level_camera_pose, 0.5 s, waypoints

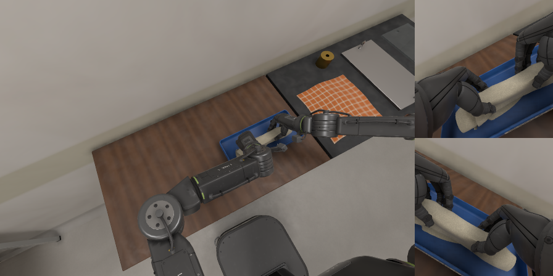R 219 685 305, -28 95 -14, -46 0 89, 28, tips 13 9 105, 19 50 108, 2 49 109, -12 50 103, -23 40 92. L 135 684 259, 27 95 14, 46 0 -89, 28, tips 12 -11 105, 18 -52 107, 4 -53 107, -11 -53 103, -24 -43 92. Base. Camera 720, -4 92 38, 100 5 0
R555671326472595486454500589028t500500500i500500500m500500500r500500500l500500500 L534671315527595514546500411028t500500500i500500500m500500500r500500500l500500500 B500500500

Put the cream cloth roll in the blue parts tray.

R557674322472595485454500589013t506555475i496467483m502478488r501493497 L536674311527595514546500411014t507445474i498530485m500518492r501507497l501500500
